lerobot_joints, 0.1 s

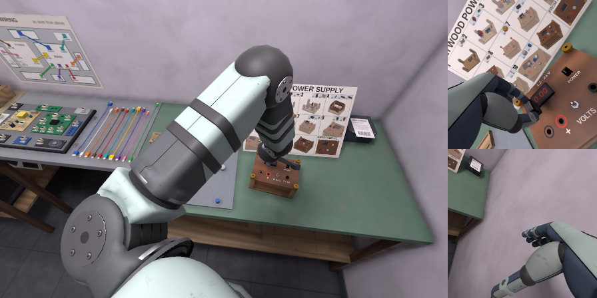R joints 166 -1 -85 100 -79 -37 -11, 332 -454 549, 0 0 -100, 100 0 0, 81, tips 13 -10 103, 18 89 104, 3 90 105, -11 90 102. L joints 117 -2 6 102 24 16 31, 542 238 131, -1 1 -100, -88 -47 0, 9, tips 13 -24 104, 13 -54 105, 6 -38 53, -9 -36 47. Torso joints 838. Base. Head 43 52. Camera 109 50 764, 45 42 -79, 69 -73 0
{"right_j1.pos": 165.6, "right_j2.pos": -1.3, "right_j3.pos": -85.3, "right_j4.pos": 100.0, "right_j5.pos": -78.7, "right_j6.pos": -37.2, "right_j7.pos": -10.8, "right_grip.pos": 100, "right_thumb_x.pos": 12.5, "right_thumb_y.pos": -10.3, "right_thumb_z.pos": 103.3, "right_index_x.pos": 17.8, "right_index_y.pos": 89.0, "right_index_z.pos": 104.3, "right_middle_x.pos": 3.3, "right_middle_y.pos": 89.6, "right_middle_z.pos": 105.3, "right_ring_x.pos": -10.5, "right_ring_y.pos": 89.9, "right_ring_z.pos": 102.2, "left_j1.pos": 117.5, "left_j2.pos": -1.6, "left_j3.pos": 5.9, "left_j4.pos": 102.3, "left_j5.pos": 24.0, "left_j6.pos": 16.4, "left_j7.pos": 31.3, "left_grip.pos": 11, "left_thumb_x.pos": 12.7, "left_thumb_y.pos": -24.2, "left_thumb_z.pos": 104.2, "left_index_x.pos": 13.4, "left_index_y.pos": -54.0, "left_index_z.pos": 105.3, "left_middle_x.pos": 5.5, "left_middle_y.pos": -37.5, "left_middle_z.pos": 52.6, "left_ring_x.pos": -9.0, "left_ring_y.pos": -35.5, "left_ring_z.pos": 47.3, "t1.pos": 837.7, "forward.pos": 0.0, "left.pos": 0.0, "turn_left.pos": 0.0, "pan.pos": 43.3, "tilt.pos": 51.9}

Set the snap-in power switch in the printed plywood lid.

{"right_j1.pos": 165.6, "right_j2.pos": -1.3, "right_j3.pos": -85.3, "right_j4.pos": 100.0, "right_j5.pos": -78.7, "right_j6.pos": -37.2, "right_j7.pos": -10.8, "right_grip.pos": 100, "right_thumb_x.pos": 12.5, "right_thumb_y.pos": -10.3, "right_thumb_z.pos": 103.3, "right_index_x.pos": 17.8, "right_index_y.pos": 89.0, "right_index_z.pos": 104.3, "right_middle_x.pos": 3.3, "right_middle_y.pos": 89.6, "right_middle_z.pos": 105.3, "right_ring_x.pos": -10.6, "right_ring_y.pos": 89.9, "right_ring_z.pos": 102.2, "left_j1.pos": 113.9, "left_j2.pos": -5.8, "left_j3.pos": 8.4, "left_j4.pos": 90.7, "left_j5.pos": 25.9, "left_j6.pos": 8.2, "left_j7.pos": 30.8, "left_grip.pos": 0, "left_thumb_x.pos": 13.8, "left_thumb_y.pos": -33.6, "left_thumb_z.pos": 102.2, "left_index_x.pos": 13.9, "left_index_y.pos": -45.4, "left_index_z.pos": 103.2, "left_middle_x.pos": 5.5, "left_middle_y.pos": -37.8, "left_middle_z.pos": 53.3, "left_ring_x.pos": -9.0, "left_ring_y.pos": -35.6, "left_ring_z.pos": 47.2, "t1.pos": 837.7, "forward.pos": 0.0, "left.pos": 0.0, "turn_left.pos": 0.0, "pan.pos": 43.3, "tilt.pos": 51.9}
